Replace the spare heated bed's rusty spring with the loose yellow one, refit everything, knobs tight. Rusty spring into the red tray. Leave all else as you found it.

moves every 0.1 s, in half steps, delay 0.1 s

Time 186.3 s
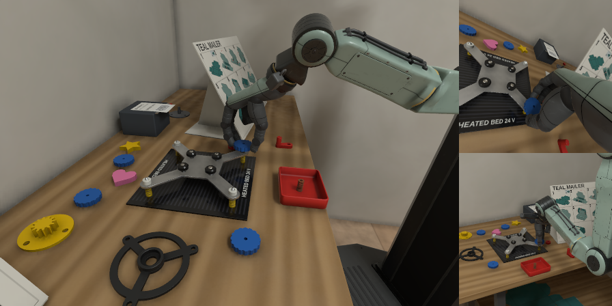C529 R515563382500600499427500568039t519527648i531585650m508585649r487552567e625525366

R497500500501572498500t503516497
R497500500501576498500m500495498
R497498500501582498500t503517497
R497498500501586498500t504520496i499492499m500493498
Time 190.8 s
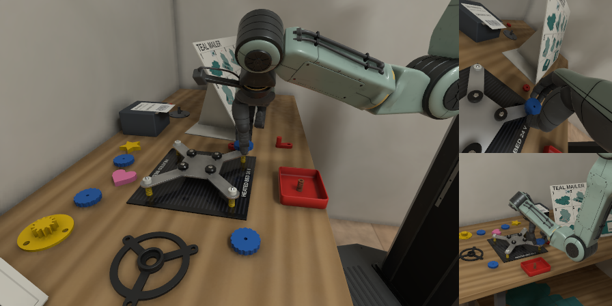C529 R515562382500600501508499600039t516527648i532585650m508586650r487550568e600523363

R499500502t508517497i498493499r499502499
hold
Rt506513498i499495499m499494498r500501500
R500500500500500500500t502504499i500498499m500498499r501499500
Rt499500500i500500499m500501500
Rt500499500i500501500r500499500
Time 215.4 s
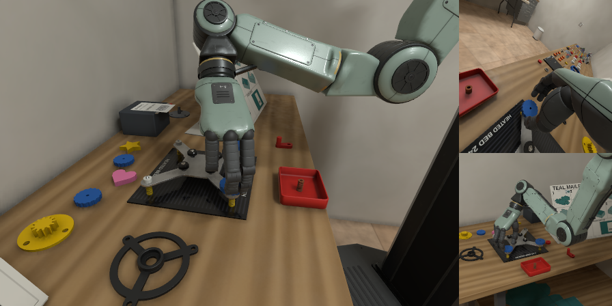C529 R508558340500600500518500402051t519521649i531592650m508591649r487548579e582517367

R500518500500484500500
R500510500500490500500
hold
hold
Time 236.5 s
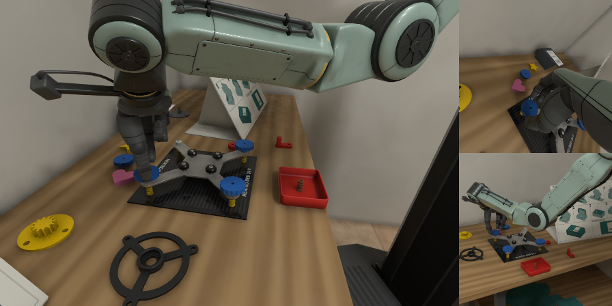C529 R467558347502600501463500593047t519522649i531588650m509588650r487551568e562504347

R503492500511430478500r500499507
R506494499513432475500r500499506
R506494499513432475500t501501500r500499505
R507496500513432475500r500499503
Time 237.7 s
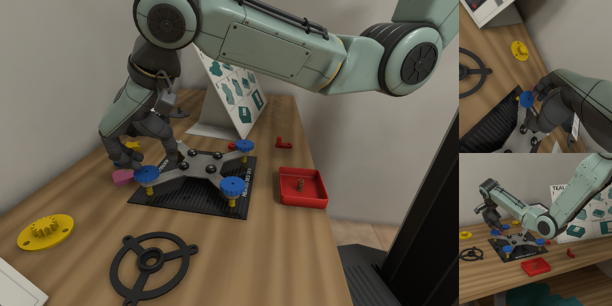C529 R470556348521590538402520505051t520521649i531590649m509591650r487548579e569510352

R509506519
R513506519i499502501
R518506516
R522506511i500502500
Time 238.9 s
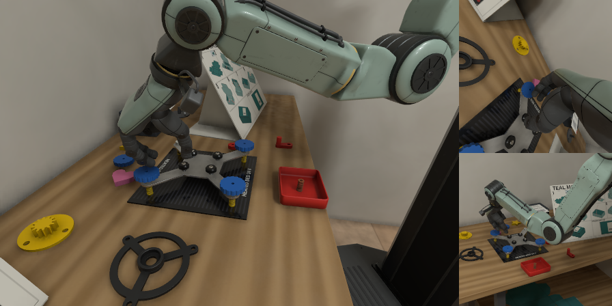C529 R476556352520590538402519505052t520521649i530593650m509591650r487548579e576514354

Ri502499500
hold
hold
hold
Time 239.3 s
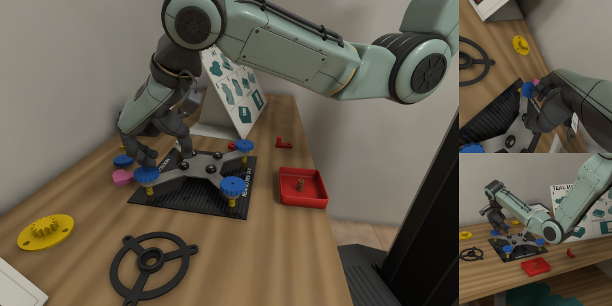C529 R476556352520590538402520505051t520521649i531591650m509591650r487548579e576514354

hold
R509506491
R512506484i500500501
R509506480i500501501
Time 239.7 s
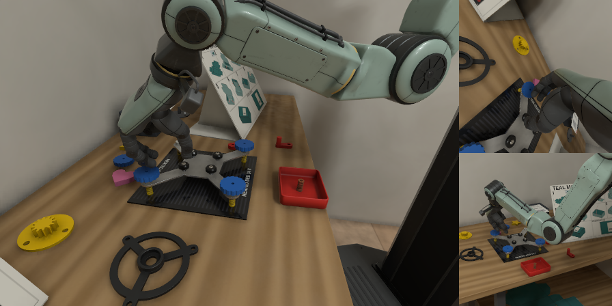C529 R477556351520590538402520505051t520521649i531590650m509591650r487548579e576514354

R503506478
R496508478
R492508480
R487506484
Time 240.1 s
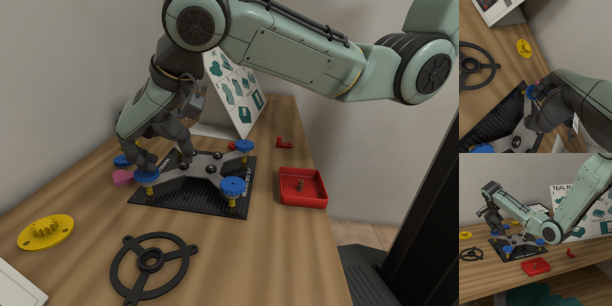C529 R477556347520590538402520505050t520521649i530590650m509591650r487548579e576513352

R484506488i502503500
R480506493
R481506499
R481506506i502506500
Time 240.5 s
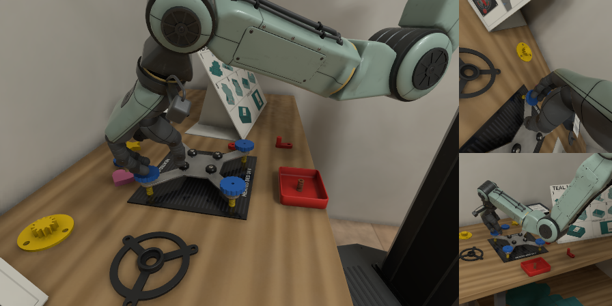C529 R474556345521590538402520505049t520521649i530588650m509591650r487548579e572511351

R482504512i502507501
R487504518i501508501
R492506521i501508501
R499506522i501508501
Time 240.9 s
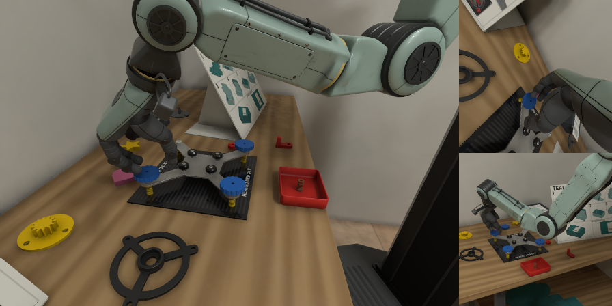C529 R470556346521590538402520505050t520521649i532589650m509591650r487548579e569510351

R505506523
R511508523i500507501
R514508518
R521508512
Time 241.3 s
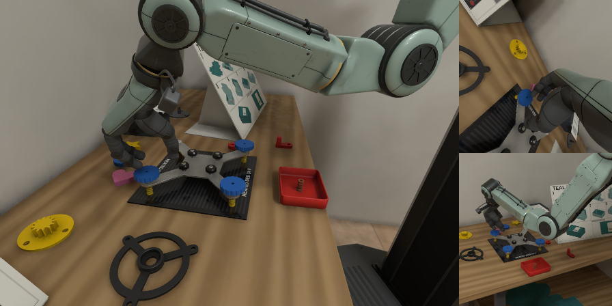C529 R471556351520591538402520504052t520521649i532592650m509591650r487548579e571511353

R523508509i500503500
R523510502
R523510495i500499500
R521510488i501497500
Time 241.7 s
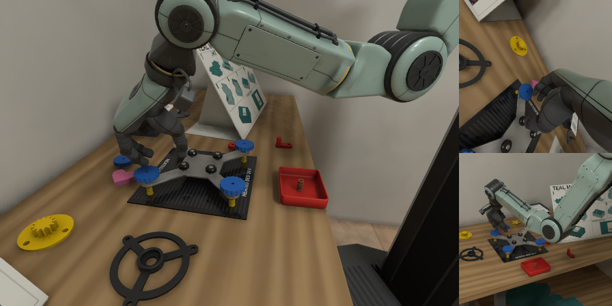C529 R474555352519591538402519505054t520521649i531597650m509591650r487548579e574513354

R518508481i501495500
R512508476i502494500
R506508475
R499506477i502498500
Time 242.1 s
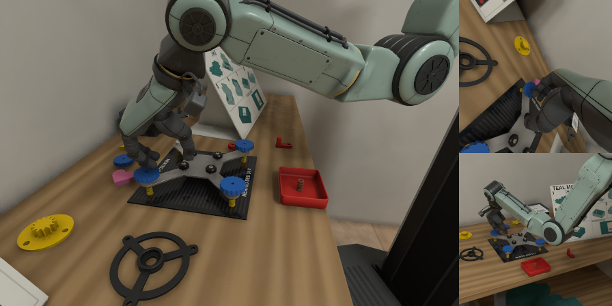C529 R478556350520590538402519505052t520521649i529592650m509591650r487548579e577514353

R494506481i502499500
R487506484
R483506486500500497500i502500500
R483506490
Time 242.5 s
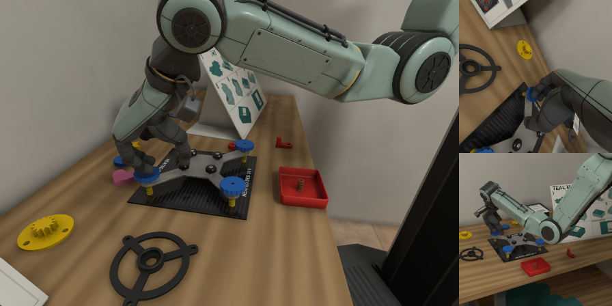C529 R476556346520590538402520505050t520521649i530589650m509591650r487548579e574513352

R481504496
R480504503i502504501
R481504509i502506501
R486504517i501507501
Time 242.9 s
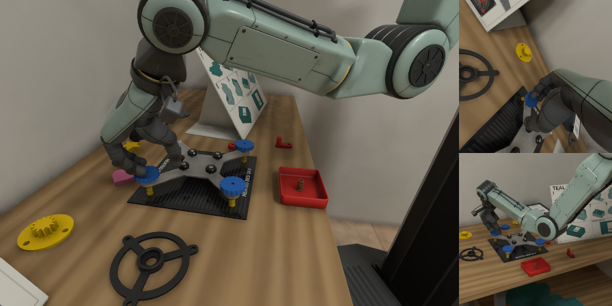C529 R472556345521590538402521505048t520521649i531586649m509591650r487548579e570510351

R491506520i501508501
R498506523i500508501
R503506524
R509508521i500506501
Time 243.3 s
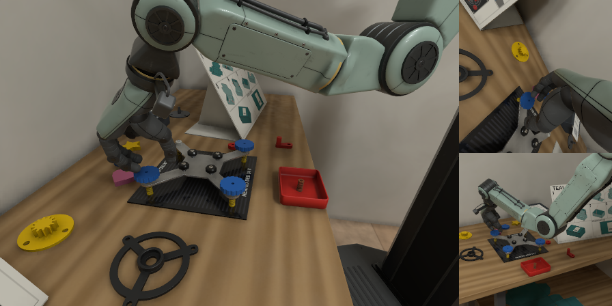C529 R470556348520590538402520505050t520521649i532590650m509591650r487548579e569510352

R516508519
R520508514i500505501
R522508511
R524510505i500502500
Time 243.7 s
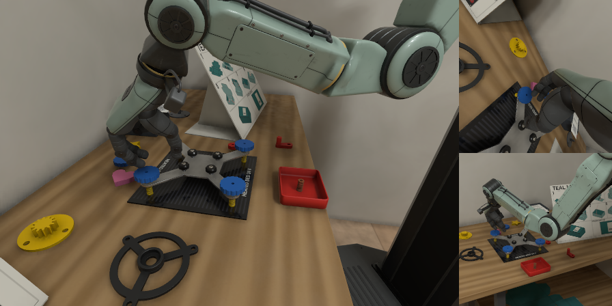C529 R472556352520591538402519505052t520521649i531594650m509591650r487548579e572512354

R524510497i500499500
R523510489i500498500
R519510484i501496500
R513508478i502496500
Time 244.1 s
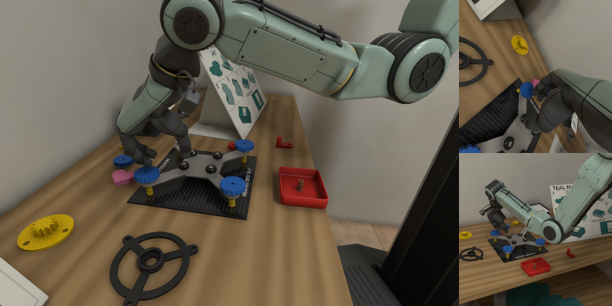C529 R476556352520590538402519505054t520521649i530597650m509591650r487548579e576514354

R507508476i502497500
R500506476i502499500
R495506479i502500500
R490506483
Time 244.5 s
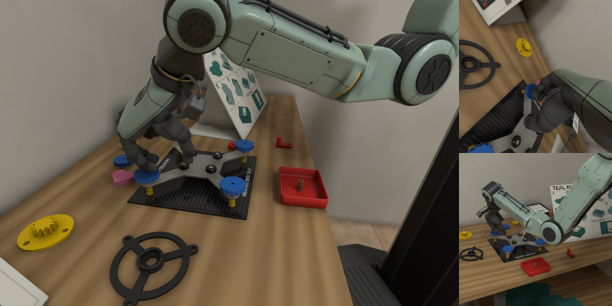C529 R478556347520590538402520505051t520521649i530591650m509591650r487548579e576514352

R486506485i502501500
R483506490
R480506493i502503500
R480506501
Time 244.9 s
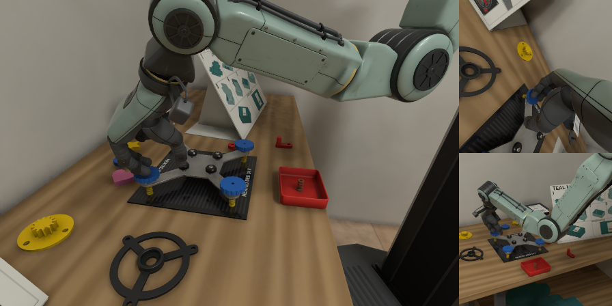C529 R475556345521590538402520505050t520521649i531589650m509591650r487548579e573512351

R480504508i502506501
R485504514
R489504519i501508501
R495506524i500508501
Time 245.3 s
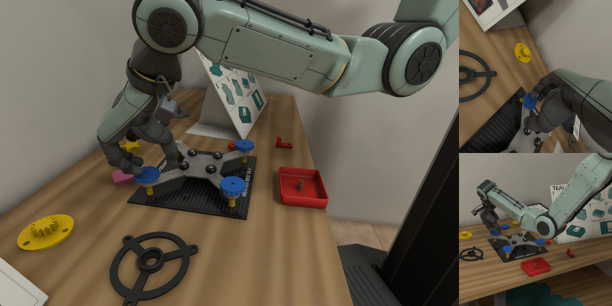C529 R471556345521590538402521505049t520521649i532587649m509591650r487548579e569510351

R501506523i500508501
R508506523
R512508521i500506501
R518508516
